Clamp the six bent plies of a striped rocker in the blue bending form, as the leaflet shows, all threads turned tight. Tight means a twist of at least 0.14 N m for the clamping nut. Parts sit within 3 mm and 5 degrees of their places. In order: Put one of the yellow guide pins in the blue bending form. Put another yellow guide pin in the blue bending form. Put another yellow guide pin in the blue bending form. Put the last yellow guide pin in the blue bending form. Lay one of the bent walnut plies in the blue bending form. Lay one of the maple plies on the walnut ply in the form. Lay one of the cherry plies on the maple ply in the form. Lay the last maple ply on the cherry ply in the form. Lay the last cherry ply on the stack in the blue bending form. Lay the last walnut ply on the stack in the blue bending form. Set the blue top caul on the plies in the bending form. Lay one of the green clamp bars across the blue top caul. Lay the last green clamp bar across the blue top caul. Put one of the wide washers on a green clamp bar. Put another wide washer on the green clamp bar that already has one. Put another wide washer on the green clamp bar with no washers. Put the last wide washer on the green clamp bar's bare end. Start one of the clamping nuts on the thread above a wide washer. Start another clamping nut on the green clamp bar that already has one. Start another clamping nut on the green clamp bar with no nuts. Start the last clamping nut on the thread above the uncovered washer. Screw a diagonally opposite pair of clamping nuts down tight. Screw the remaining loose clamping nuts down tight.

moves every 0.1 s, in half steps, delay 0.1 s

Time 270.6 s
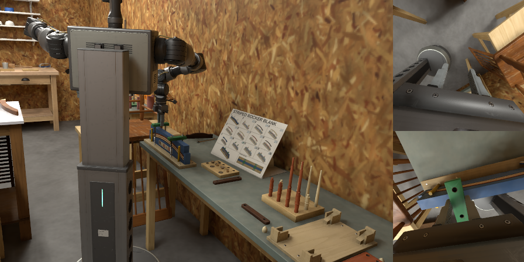C515 R450635748500600499550499413030e499538728 L336595740500600500537500593048e285502717

R500526500
R500516500
hold
hold
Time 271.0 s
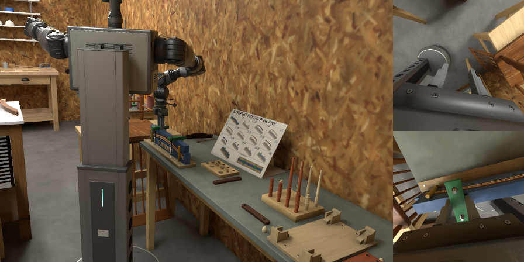C515 R450638748500600500550499413030e498540727 L336595740500600500537500593048e285502717

R499502498500500500513
hold
hold
hold
hold
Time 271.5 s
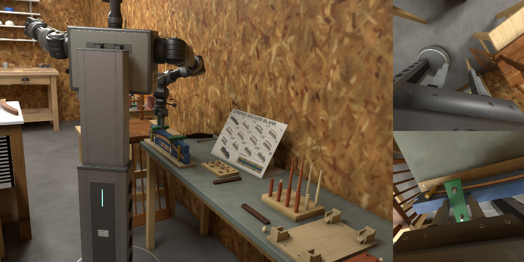C515 R450639748500600499550499413043e498541727 L336595740500600500537500593048e285502717

hold
R500482500
R500454500
R507438497
R521446487
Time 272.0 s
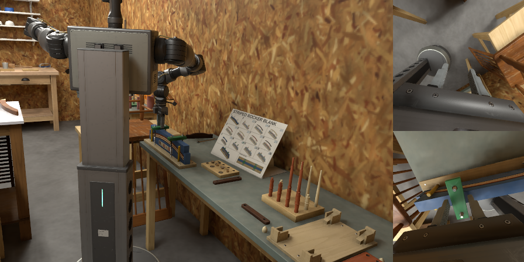C515 R450633748500600500550500413043e500536728 L336595740500600500537500593048e285502717

R544466469500498500500
R573484451500496500500
R594506438500494500500e596496459
R606530431500494500500e600506449
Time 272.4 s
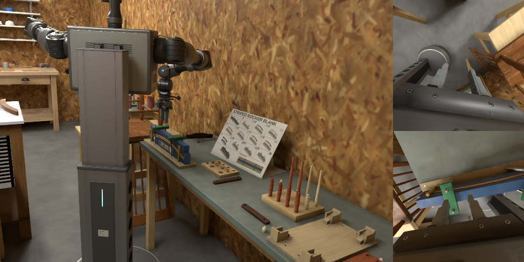C515 R461627741500600500552500414043e516533722 L336595740500600500537500593048e285502717

R603548430498496501500
R600558432498496501500
R598562432500494500500
R600562432500494500500
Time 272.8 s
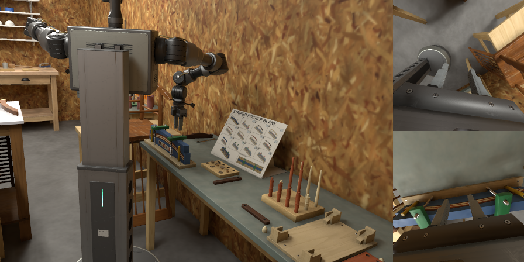C515 R482637726500600500555500416043e535539708 L336595740500600500537500593048e285502717

R589556438500496500500
R573544451500496500500
R547528468
R520512485
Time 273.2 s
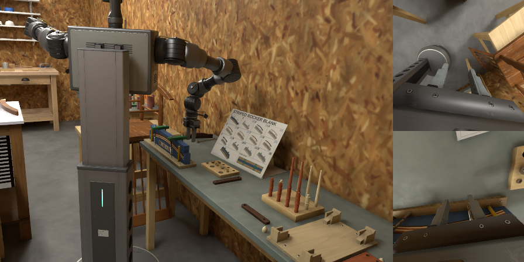C515 R500648714500600500558500418043e547543695 L336594739500600500537500593048e285502717

hold
hold
hold
B500500499
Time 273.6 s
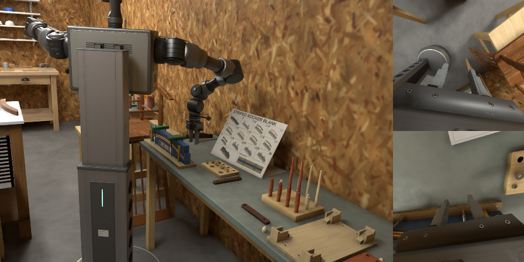C515 R501648714500600500558500418043e547543694 L336595740500600500537500593048e285502717

B500500491
B500500475
R502500499 L503500501 B500500458
B500500445
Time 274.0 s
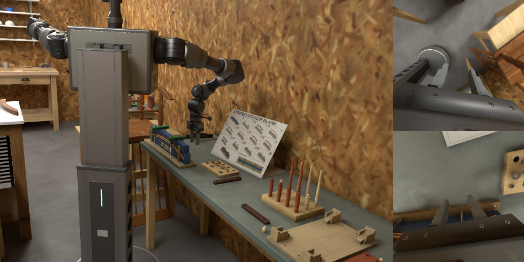C515 R505648709500600500554500416043e552543685 L341595743500600500542500591048e292502725

R506502498 B500500437
L504498500 B500500435
B500500439
L497500499 B500500447
